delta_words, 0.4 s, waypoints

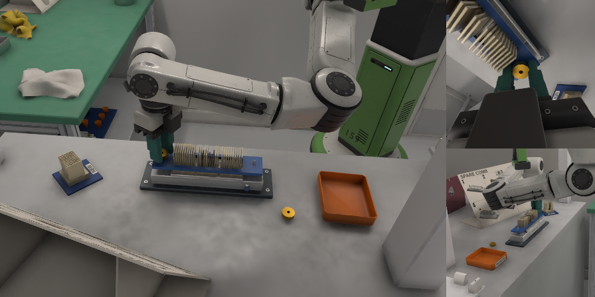R -113 525 601, 0 100 0, -54 0 -84, 27. Base. Camera 608, 3 65 76, 100 -4 0

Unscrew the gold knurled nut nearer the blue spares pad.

R down 1 tipaway 0 open 15
